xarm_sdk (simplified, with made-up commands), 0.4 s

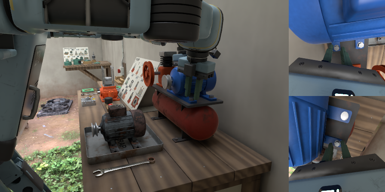R 571 -99 194, 0 17 -99, 41 -90 -15, 25. L 654 70 199, 0 -17 -99, -92 38 -6, 25. Base. Camera 185 -695 378, 32 91 -26, 94 -34 -2
right.set_servo_cartesian([570.7, -99.2, 193.6, -171.4, -4.1, 24.1])
right.set_gripper_position(194)
left.set_servo_cartesian([654.2, 70.0, 198.7, -176.3, -9.0, -113.2])
left.set_gripper_position(196)
base.move(0.0, 0.0, 0.0)

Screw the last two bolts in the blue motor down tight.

right.set_servo_cartesian([564.4, -101.8, 219.2, -176.7, -9.4, 68.8])
left.set_servo_cartesian([630.6, 78.9, 242.7, -179.7, -9.8, -95.2])
left.set_gripper_position(236)
base.move(0.1, 0.0, 0.0)
